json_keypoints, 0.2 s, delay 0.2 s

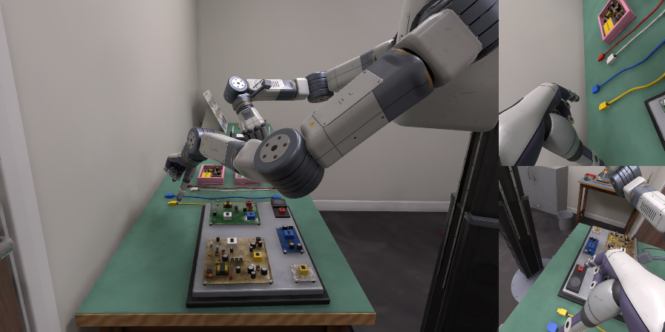R 455 -131 200, -43 -18 -88, -38 92 0, 72, tips 15 -12 123, 15 106 124, 6 44 74, -10 40 66, -21 39 60. L 692 39 88, 38 11 -92, -60 79 -15, 72, tips 15 12 123, 15 -106 124, 6 -43 74, -10 -40 66, -21 -39 60. Base. Camera 219 829 442, 28 -91 -30, -95 -31 3
{"right": {"points": [507.1, -109.4, 305.9, 472.9, -173.1, 199.6, 437.6, -88.1, 199.9], "thumb": [15.1, -12.3, 123.0], "index": [15.4, 105.5, 123.8], "middle": [6.0, 43.9, 74.0], "ring": [-9.7, 39.8, 66.3], "little": [-21.5, 39.0, 60.0]}, "left": {"points": [645.9, 25.3, 197.8, 664.6, 74.9, 80.7, 719.2, 2.6, 94.7], "thumb": [15.1, 12.3, 123.0], "index": [15.4, -105.6, 123.7], "middle": [6.0, -43.3, 74.0], "ring": [-9.7, -39.8, 66.1], "little": [-21.5, -39.0, 59.9]}, "base": [0.0, 0.0, 0.000]}

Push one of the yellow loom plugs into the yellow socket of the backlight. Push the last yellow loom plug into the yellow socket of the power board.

{"right": {"points": [506.9, -109.3, 305.8, 472.7, -172.8, 199.5, 437.6, -88.1, 199.7], "thumb": [14.9, -12.0, 123.1], "index": [15.6, 105.6, 124.2], "middle": [6.0, 43.9, 73.9], "ring": [-9.8, 39.9, 66.1], "little": [-21.3, 39.0, 59.9]}, "left": {"points": [639.6, -28.5, 191.9, 685.3, 36.1, 90.7, 722.9, -47.3, 95.9], "thumb": [15.0, 12.0, 123.1], "index": [15.6, -105.7, 124.2], "middle": [6.0, -43.3, 73.9], "ring": [-9.8, -39.9, 65.9], "little": [-21.3, -39.1, 59.9]}, "base": [0.0, -0.1, 0.000]}
